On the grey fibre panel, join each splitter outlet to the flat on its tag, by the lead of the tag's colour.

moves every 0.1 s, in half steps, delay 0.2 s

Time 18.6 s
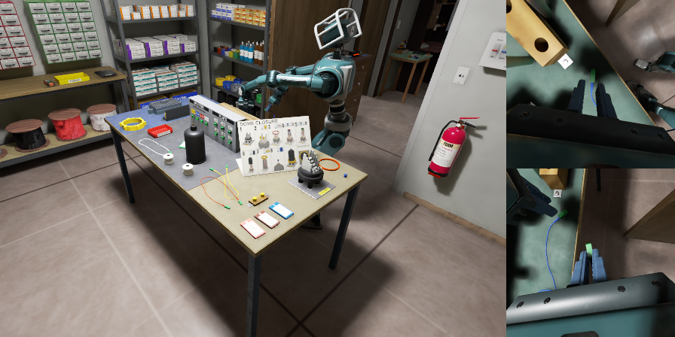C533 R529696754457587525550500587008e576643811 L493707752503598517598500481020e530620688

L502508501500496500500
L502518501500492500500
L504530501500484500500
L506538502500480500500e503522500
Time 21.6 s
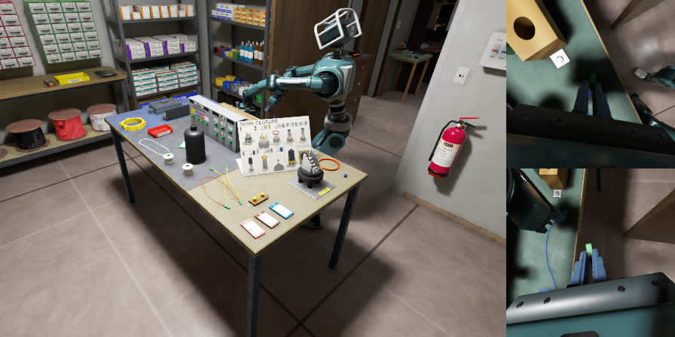C533 R529696754457587525550500587008e576643811 L494717753501598517600500497008e531627689

R505482515500498500500 L503478500500496500500
R511464528500496500500 L508458497499490502500
R516450537500494500500 L518440491499480502500
R518434550500494500500 L527414486500468506500e491418455
R520424559500492500500 L537398481500458506500e497404451
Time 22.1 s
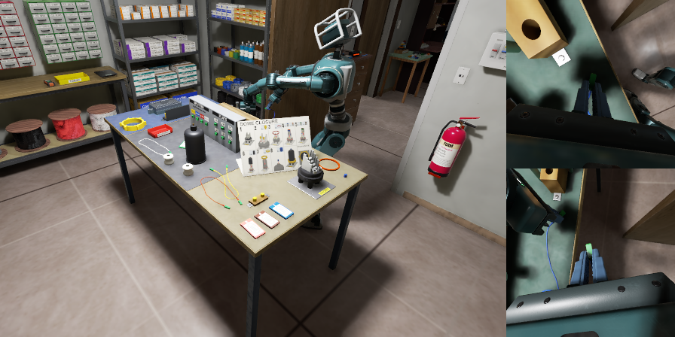C533 R530692756457587524548500588008e577641815 L495713753500599517600500500008e530623687

R524418565500492500500 L545388478502450507500e506400447
R525416566501492498500 L550386475503444508500e516396453
R524416565501492498500 L552384473506442508500e529390459
R524416565500492500500 L552384473506440508500e540390468
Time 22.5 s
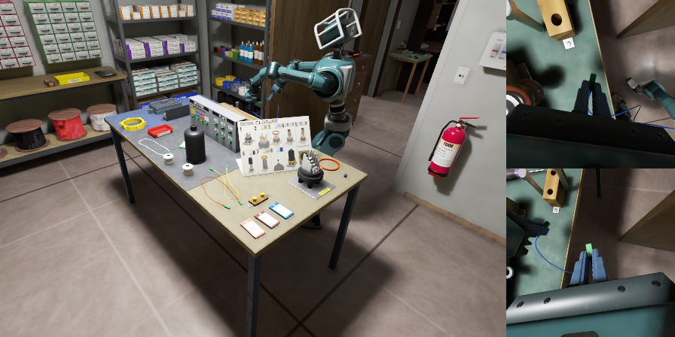C533 R534677768455587521544500590008e584633827 L501693749490598517596505528008e530604678

R525418566500492500500 L552384473509440508500e549394471
R524416565500492500500 L552384473511440509500e557400470
R522418563500492500500 L552386473513442509500e563408469
R523420562502492501500 L550390475513444509500e567418471
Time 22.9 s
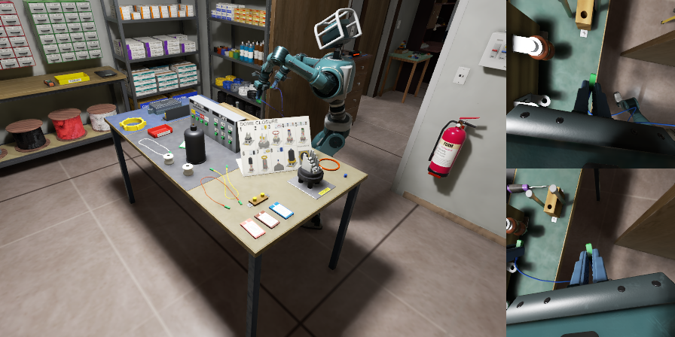C533 R539660782454587519538500592008e596623839 L512669744477596515576508565008e538581670

R520428557502494501500 L544402477515452507500e563432472
R516440546500494500500 L537418481513460506500
R510458532 L523442488509472505500
R506476521501498498500 L515464492506482502500
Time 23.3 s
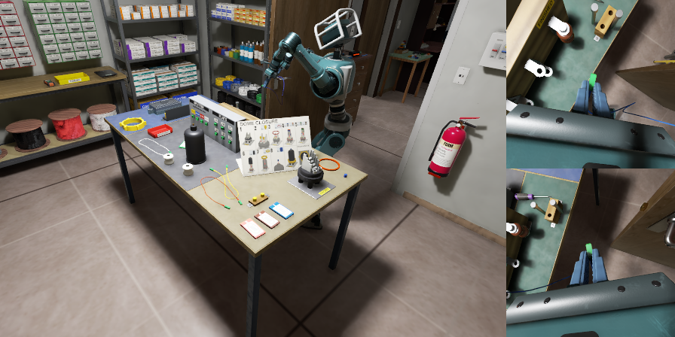C533 R544643794453587516533500594008e608616846 L522646738464592514545504589008e551564663

R502490510 L507484498
R500496503 L501494498500496500500
hold
hold
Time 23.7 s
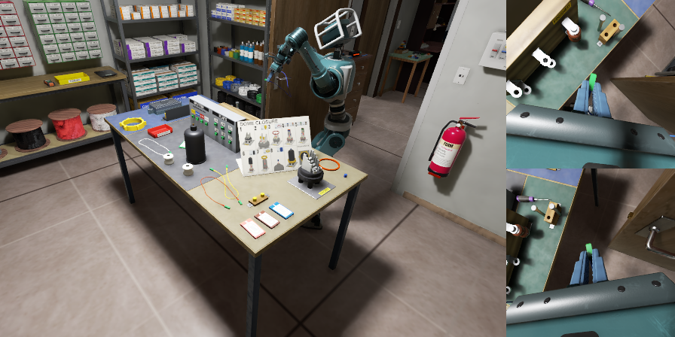C533 R546637799453587516531500595008e613614848 L526638737460591513531500595008e557559660

hold
hold
hold
hold
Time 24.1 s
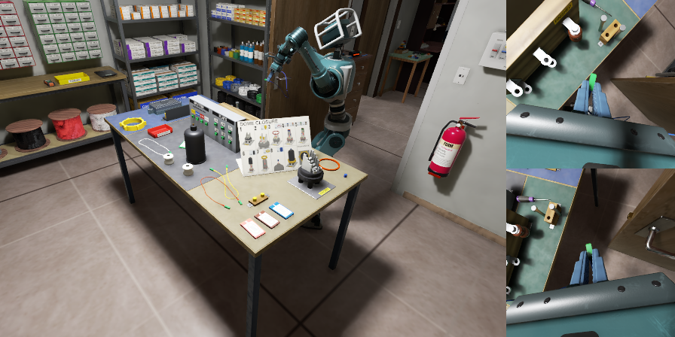C533 R546637799453587516531500595008e613614848 L526638737460591512531500595008e557559661

hold
hold
hold
hold
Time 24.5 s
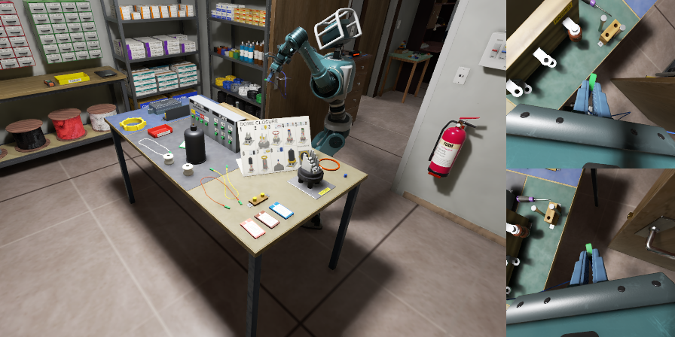C533 R546637799453587516531500595008e613614848 L526638737460591512531500595008e557559661

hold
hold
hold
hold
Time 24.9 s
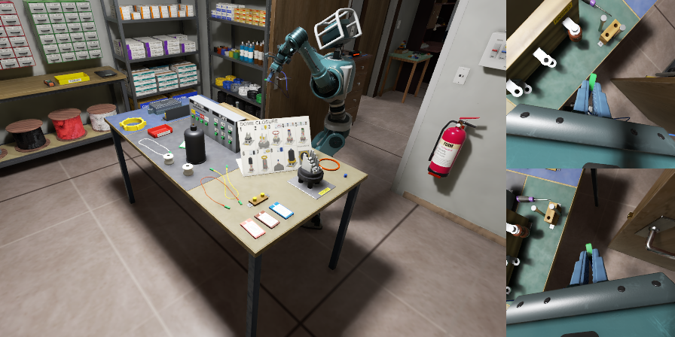C533 R546637799453587516531500595008e613614848 L526638737460591512531500595008e557559661

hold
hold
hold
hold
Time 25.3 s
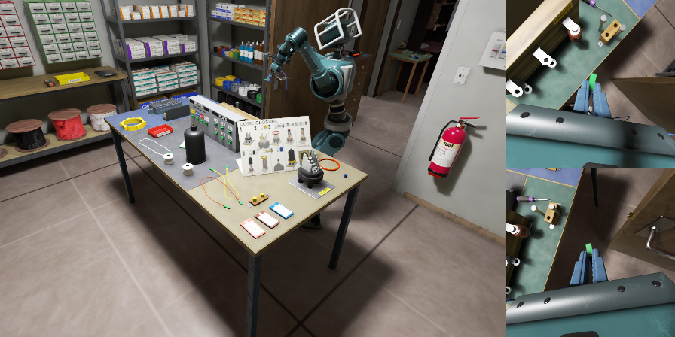C533 R546637799453587516531500595008e613614848 L526638737460591512531500595008e557559661

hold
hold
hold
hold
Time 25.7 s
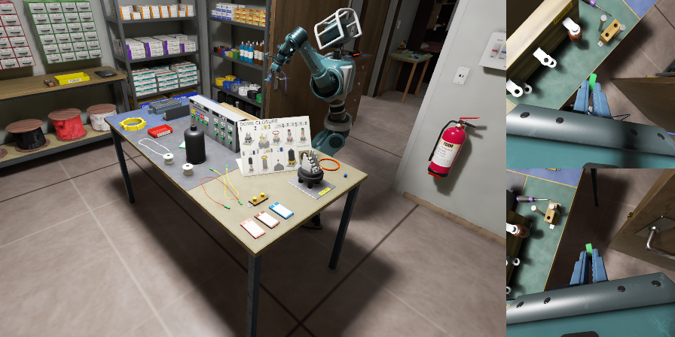C533 R546637799453587516531500595008e613614848 L526638737460591512531500595008e557559661

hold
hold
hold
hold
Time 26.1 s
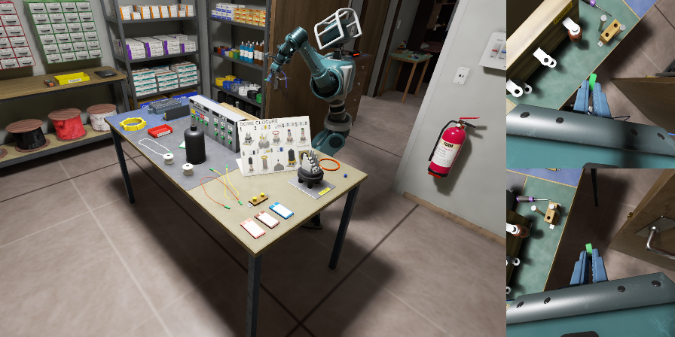C533 R546637799453587516531500595008e613614848 L526638737460591512531500595008e557559661

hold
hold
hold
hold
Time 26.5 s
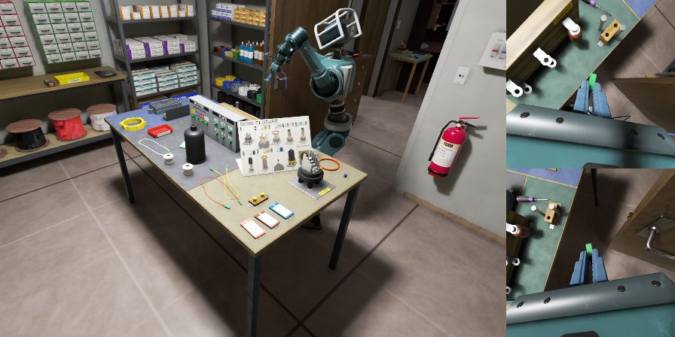C533 R546637799453587516531500595008e613614848 L526638737460591512531500595008e557559661

B496501499
B490502498
B481504496
B473507494
L503498500 B466509492
B460510491
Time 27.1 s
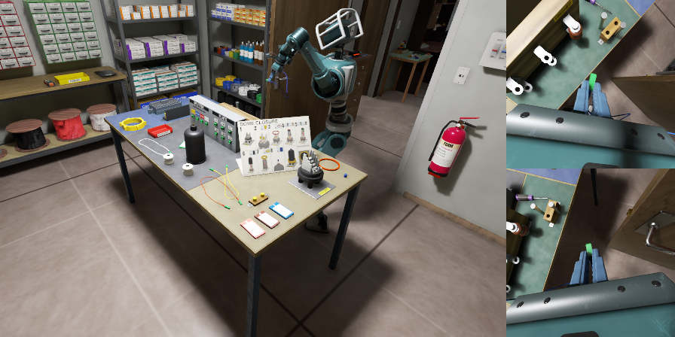C533 R549637798453587516532500595008e617614846 L529638735460591513531500595008e560559659

B453511489
B447513488
B442515487
B437516486
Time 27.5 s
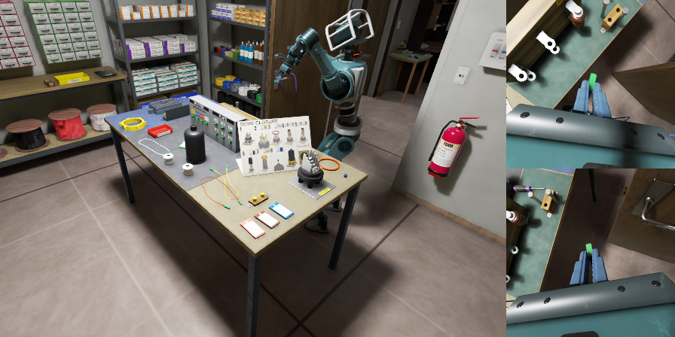C533 R565637791454587517534500594008e634614838 L544638729461591514534500594008e572559652

B434517485
B431517484
B429518484
B428518483
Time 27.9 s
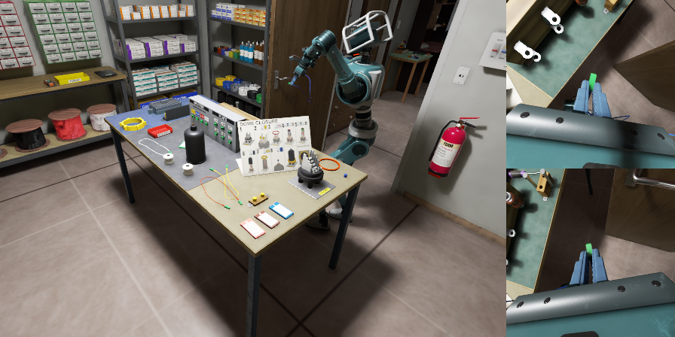C533 R591637780454587519538500593008e661614823 L566638719461591515537500593008e592559641

B427519483
B428518483
B429518484
B431517485
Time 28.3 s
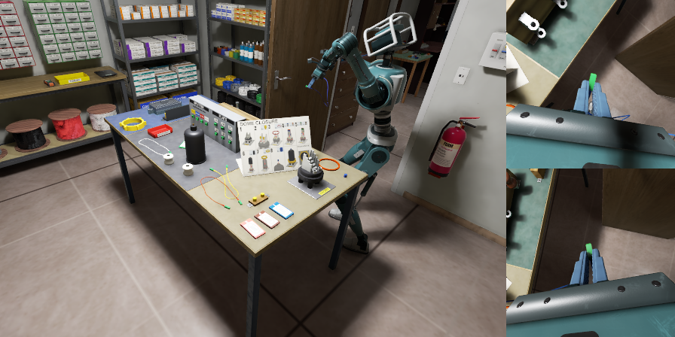C533 R620637765455587521542500591008e692614805 L593638705462591517542500591008e614559626

B434517485
B438516486
B443514487
B448512488
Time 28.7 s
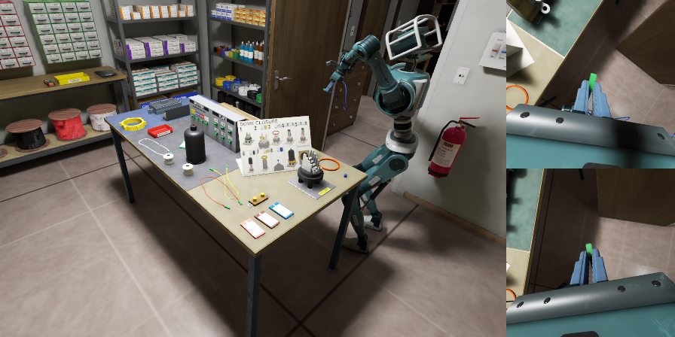C533 R647637749456587523546500589008e721614787 L617637691463591519546500589008e635559611

B454511489
B460510491
B467508493
B475506494
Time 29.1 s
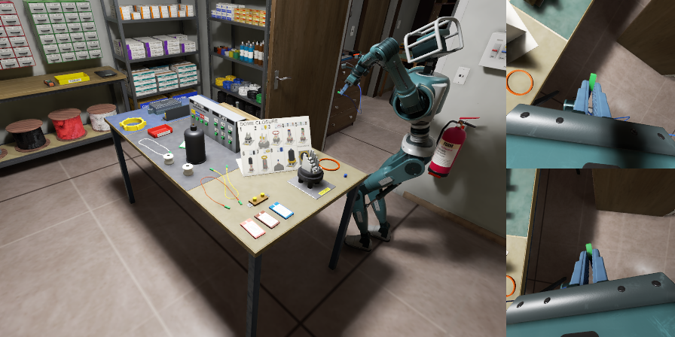C533 R668637737457587525550500587008e743614771 L636637679463591520549500587008e651559599

B483505496
B490503498
B496502501
B498503507
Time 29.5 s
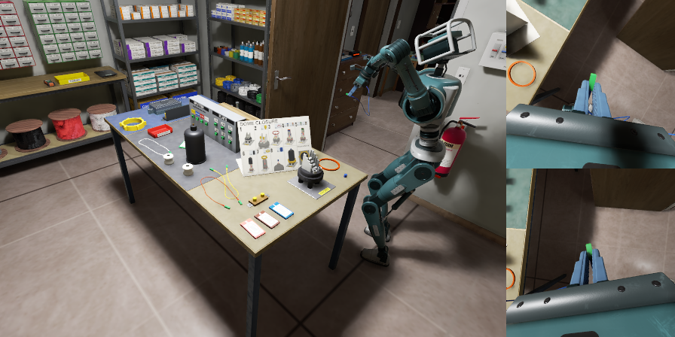C533 R678637730457587526551500586008e754614763 L645637673464591521551500586008e658559593

B497507516
B495512526
B492517536
B490520544
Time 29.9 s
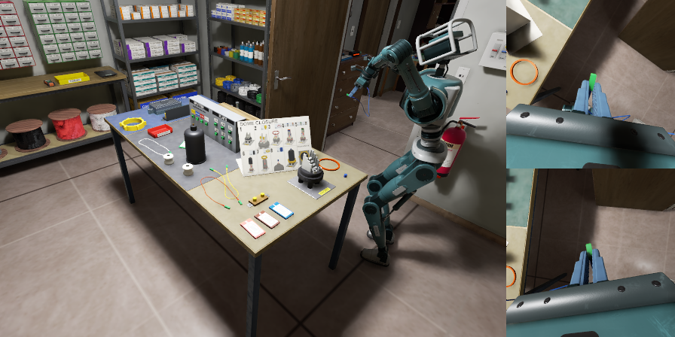C533 R676637727457587524549500587008e752614761 L644638670463591520549501587008e660559589

B488524552
B486527559
B485530566
B483532572
